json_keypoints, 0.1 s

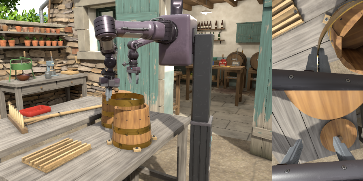R 446 -278 312, 0 0 -100, 92 -39 0, 64. L 388 235 296, 7 7 -100, -66 -74 -10, 3. Base. Camera -246 1355 594, 37 -91 -19, -93 -38 -1
{"right": {"points": [446.0, -277.9, 432.3, 407.4, -261.7, 312.2, 485.0, -295.0, 312.4]}, "left": {"points": [379.8, 225.9, 415.2, 380.3, 226.4, 294.7, 395.2, 243.2, 297.0]}, "base": [0.0, 0.0, 0.000]}

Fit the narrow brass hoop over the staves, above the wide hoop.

{"right": {"points": [445.7, -279.1, 431.6, 407.1, -262.9, 311.6, 484.7, -296.1, 311.7]}, "left": {"points": [377.2, 189.6, 416.3, 377.7, 189.7, 295.9, 392.8, 203.2, 297.7]}, "base": [-0.1, 0.0, 0.000]}
